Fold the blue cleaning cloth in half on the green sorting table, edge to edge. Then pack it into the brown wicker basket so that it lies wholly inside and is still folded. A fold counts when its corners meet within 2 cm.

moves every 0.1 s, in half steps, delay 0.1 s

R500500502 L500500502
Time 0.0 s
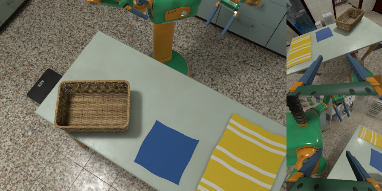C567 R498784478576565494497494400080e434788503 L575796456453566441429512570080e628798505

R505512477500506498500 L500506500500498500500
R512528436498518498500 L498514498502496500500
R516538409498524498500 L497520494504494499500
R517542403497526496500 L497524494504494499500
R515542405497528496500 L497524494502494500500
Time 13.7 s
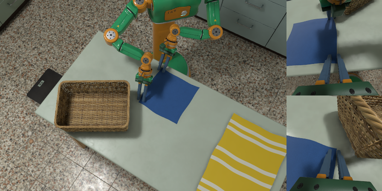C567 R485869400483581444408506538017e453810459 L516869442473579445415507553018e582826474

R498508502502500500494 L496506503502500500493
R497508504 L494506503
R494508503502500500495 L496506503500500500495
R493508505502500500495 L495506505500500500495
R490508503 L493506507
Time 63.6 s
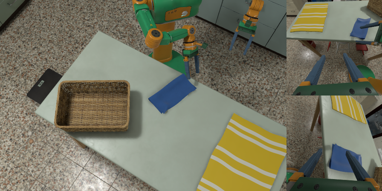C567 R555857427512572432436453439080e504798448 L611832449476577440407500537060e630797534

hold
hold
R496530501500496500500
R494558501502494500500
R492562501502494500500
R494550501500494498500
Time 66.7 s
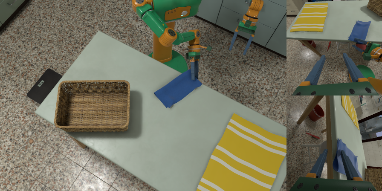C567 R559873431500553416454425453043e522813460 L610832449476577440407500537060e630797533

R502502502500498502500
hold
hold
R498500500500500502487
R496496499497500504478
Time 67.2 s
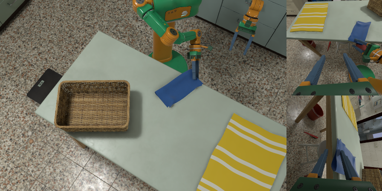C567 R560873431499552414456423454041e524814461 L611832449476577440407500537060e630797533

R496492499495500505500
R500500502499500504489
R500500500
R498500500502500502493
R496498499502498500493e493502493
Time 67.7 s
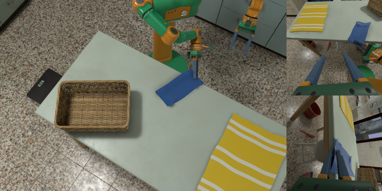C567 R559870430496547412459419458014e525814462 L610832449476577440407500537060e630797533

R496498499
R496496499
R498494498
hold
R498498502500500500495
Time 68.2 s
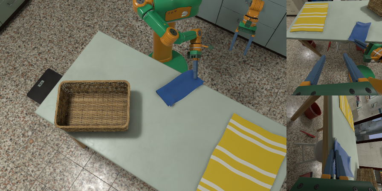C567 R559869429497548412460419457005e523813461 L611832449476577440407500537060e630798533

hold
hold
R496480503
R494456499
R485436492501504496500
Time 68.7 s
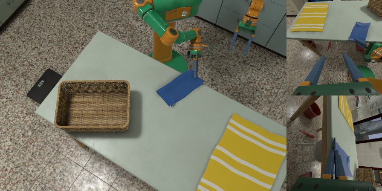C567 R559867430497548412460419457003e523811460 L611832449476577440407500537060e630797533

R478424487503508492500
R471416480503510492500e475432477 Le500500502
R464412475501512492500e472408486
R458412471503512492500e465400493
R453414468503512492500e453402498
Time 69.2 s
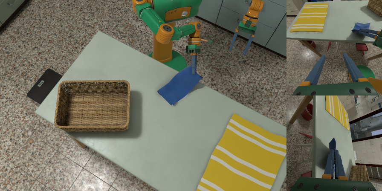C567 R554847425496552414452424456003e516795454 L610832449476577440407500537060e630798533

R451414464503514490500e441418500
R451414464505514489500
R451412462505512489500
R449412463503512490500
R451416464503512490500
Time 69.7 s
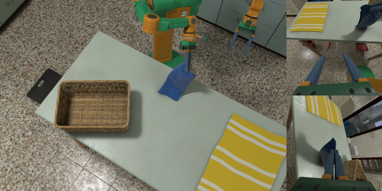C567 R542824416493557418440432457003e499775453 L611832449476577440407500537060e630797534

R455422468503512490500
R462430473501510490500
R469440476499508492500 L498500502
R473448481499506494500
R476458485501506496500
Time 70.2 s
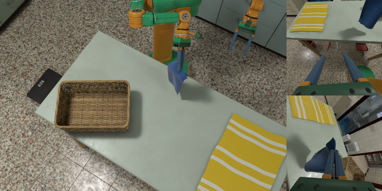C567 R532805408492561421431440461003e486769456 L610832449476577440407500537060e630797534

R485474494
hold
hold
hold
R496500501
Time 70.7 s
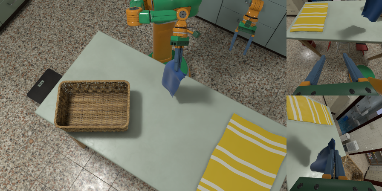C567 R529800406491561421429441462003e484767457 L611832449476577440407500537060e630797534

R496498501 L498498502
R496488501e500488500 L498488502e500488500
R498472502e502470500 L498472502e500472500
R498458502e502458500 L496456503e500460498
R496448503e502454502 L496446501e501458496
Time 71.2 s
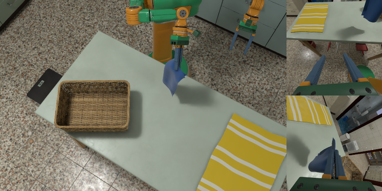C567 R529797406491561421429441462003e484764457 L611829449476577440407500537060e630795534

R496448503e500456502 L496448501e501460494
R496454503e502458500 L498454500e502460498
R498458500e502458500 L498458500e500458500
R498460500e502460498 L498460502e500458500
R498470502e499464496 L496468503e500460502
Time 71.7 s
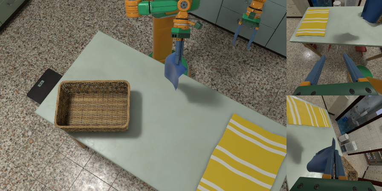C567 R529784406492561421429441462003e484752458 L611816449476577440407500537060e630783533

R496486503e499478496 Le500474502
hold
hold
hold
hold
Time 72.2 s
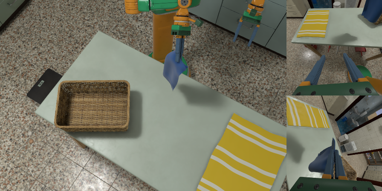C567 R529780406491561421429441462003e484747457 L610812449476577440407500537060e630777534

L498498502
hold
hold
hold
hold
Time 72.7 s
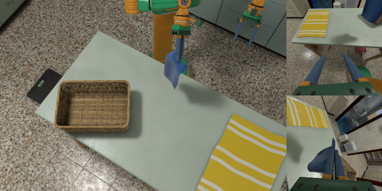C567 R529780406491561421429441462003e484747457 L611812449476577440407500537060e630777534

hold
hold
R471494492500504498500
R441490480498506498500
R417488471498510498500
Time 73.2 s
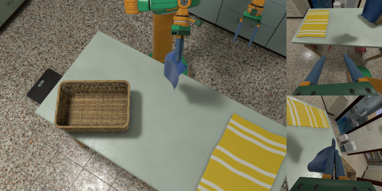C567 R527779405491561421428441462003e482748457 L611812449476577440407500537060e630777534

R407486468498514500500
R401486469498514500500
R395486470496514501500
R391488468496516501500
R389490469496516503500
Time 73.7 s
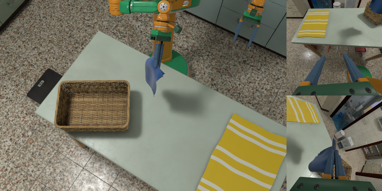C567 R503776397484560422424442470003e465752460 L610812449476577440407500537060e630777534

R387496473496516503500
R388498475496516501500
R386500475498516500500e459522524
R386502477498514500500e463522523
R388502481496514501500e468522520
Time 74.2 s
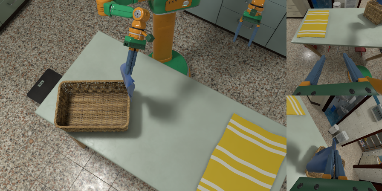C567 R473776389474559424421442481003e452759465 L610812449476577440407500537060e630777534

R390504480496516503500
R395510482496514503500
R399518485496514501500
R401524487496512501500
R402532489498512502500
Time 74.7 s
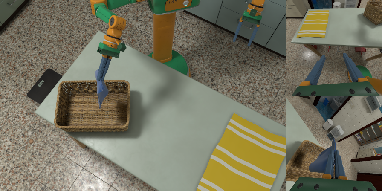C567 R445779385466558426419442492003e445765470 L610812449476577440407500537060e630777534

R408538490498512502500
R414544491498512500500
R420550491498510500500
R424556490498508500500
R432560491498508500500
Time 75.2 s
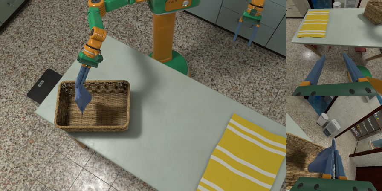C567 R420790382458557429419442501003e442771473 L610812449476577440407500537060e630777534

R441562494498506500500
R451556496
R460548499
R468542502
R476536503
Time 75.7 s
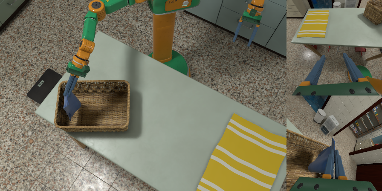C567 R405805380455556430419441505003e441775472 L610812449476577440407500537060e630777534

R488520504
hold
hold
hold
hold
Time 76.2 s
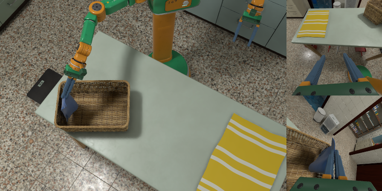C567 R401810381455556430419441505003e441777472 L610812449476577440407500537060e630777534

hold
R502500502
R504500501
hold
hold
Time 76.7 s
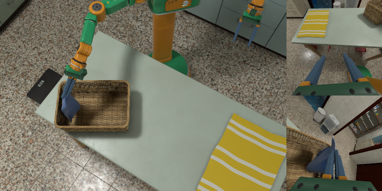C567 R402810380455556430419441505003e441777472 L610812449476577440407500537060e630777534

hold
hold
hold
hold
hold
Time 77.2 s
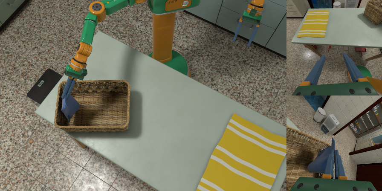C567 R402810380455556430419441505003e441777472 L610812449476577440407500537060e630777534

hold
R503496504496504486500
R505496505493506475500
R505496505492508469500
R503496506492508469500
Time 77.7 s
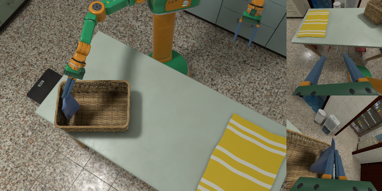C567 R402810380459558430414449508003e441777472 L610812449476577440407500537060e630777534

R505496505492508469500
R505498505492508469500
R505498505492508469500
R505498505492506469500
R505498505492508471500
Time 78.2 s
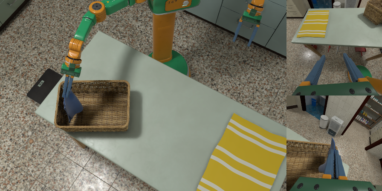C567 R403810381471562427404477518003e442776471 L610812449476577440407500537060e630777534

R504498503492508473500
R503498504496504482500
hold
hold
R502498502498500500500
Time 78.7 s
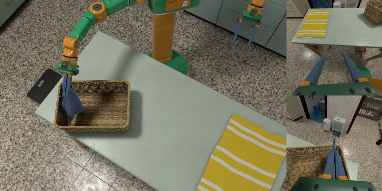C567 R404809382480563425403497523003e443776470 L610812449476577440407500537060e630777534

hold
hold
hold
hold
hold
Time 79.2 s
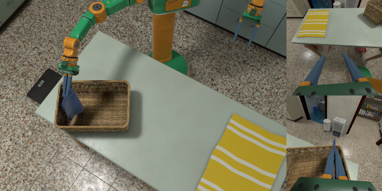C567 R404809381480562424403497523003e442776470 L610812449476577440407500537060e630777534

hold
hold
hold
hold
hold
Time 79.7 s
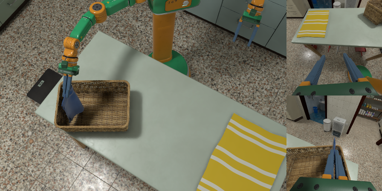C567 R404809381480562424403497523003e442776470 L610812449476577440407500537060e630777534

hold
R492500519504498501500
R482500533509496505500
R482500535511494509500
R488502528511494509500
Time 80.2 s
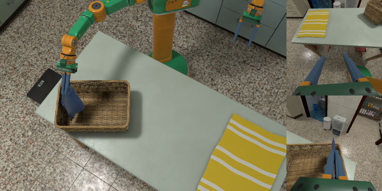C567 R401810385480565427402494521003e441776472 L610812449476577440407500537060e630777534

R494504519511494509500
R499504510511494507500
R513514504508494503500
R526528499506494497500
R542540496503494496500
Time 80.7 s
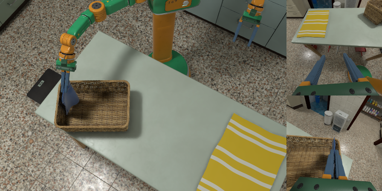C567 R402812388481570432402487514003e442776471 L610812449476577440407500537060e630777534

R554550495505494493500
R562556494505496491500
R565560491507496491500e504506497
R571566490507494491500e507504489 Le500496500
R571566490507494491500
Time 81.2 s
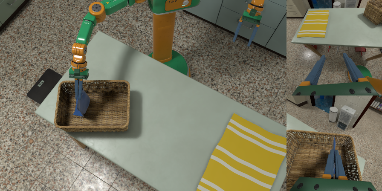C567 R416827385487574434401492510003e441779472 L610812449476577440407500537060e630777534

R548542496
hold
R505498505
R503498504500498498500
hold
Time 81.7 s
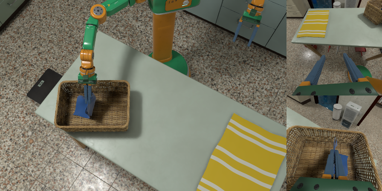C567 R424834384491576436400495508003e442780470 L610812449476577440407500537060e630777534

R500498502500500500500
hold
hold
R503500504
hold
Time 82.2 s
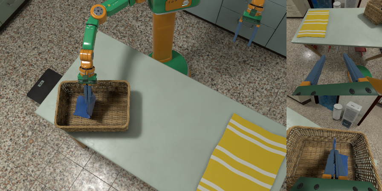C567 R424834383491576436400495508003e442780470 L610812449476577440407500537060e630777534

hold
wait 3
R530526496502500498500
R557556490505500493500
R569566489507500491500
R567562491507500491500
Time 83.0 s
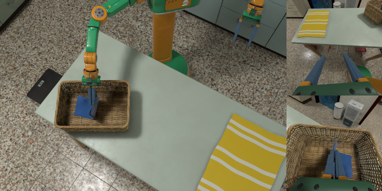C567 R429840382492577437400497508003e444781468 L610812449476577440407500537060e630777534

R561556492507498493500
R557552492507496495500
R554548493508496497500
R550546493506498497500
R549544491506500497500
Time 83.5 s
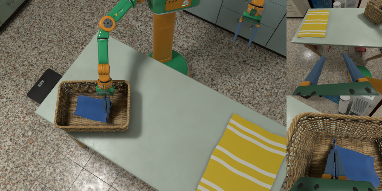C567 R445856378497582442400501507003e452787459 L610812449476577440407500537060e630777534

R545538492505500495500
R528522496
R510508503
hold
hold
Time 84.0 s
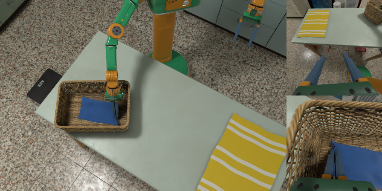C567 R454864376499584445400504507003e460792455 L610812449476577440407500537060e630777534

hold
hold
R504498501500498498516
R506498503499498496535
R506498503499498496500
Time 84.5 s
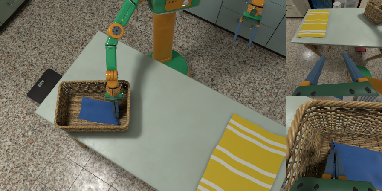C567 R454864376501584445400505506003e460792455 L610812449476577440407500537060e630777534

R506496503499498496500
R506486503
R506470503
R503450506498500502500
R499434508499502504500
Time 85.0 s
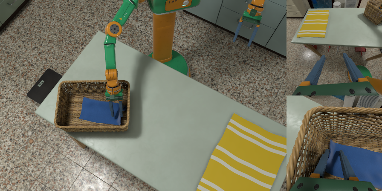C567 R456859376503583445400506505038e458790456 L610812449476577440407500537060e630777534

R497422510499502506500e473444512
R495414511497502508514
R494412517497502506500
R493414525496500503514
R491414536496500501500
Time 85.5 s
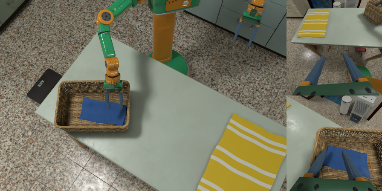C567 R455838379497582443400501506062e450777461 L610812449476577440407500537060e630777534

R488412546496500503514
R487412554
R487418556498502502500
R493450537
R498482514
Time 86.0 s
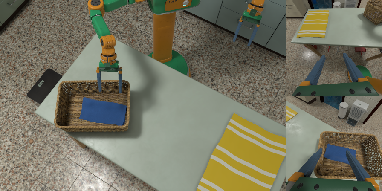C567 R453816391496580440400500507080e440774474 L610812449476577440407500537060e630777534

hold
L500500500
hold
hold
R499498506
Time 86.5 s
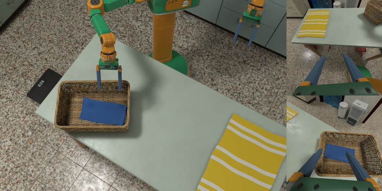C567 R453815392496581441400500507080e440774475 L610812449476577440407500537060e630777534

hold
hold
hold
hold
hold
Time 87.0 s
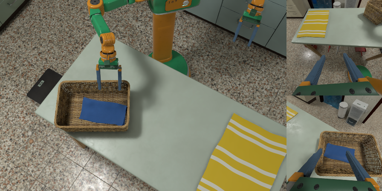C567 R452815392496581441400500507080e440774475 L610812449476577440407500537060e630777534

hold
hold
hold
hold
hold
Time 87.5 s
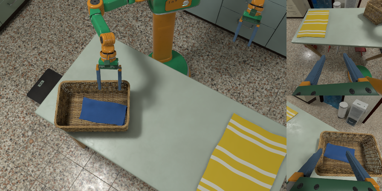C567 R452815392496581441400500507080e440774475 L610812449476577440407500537060e630777534

done
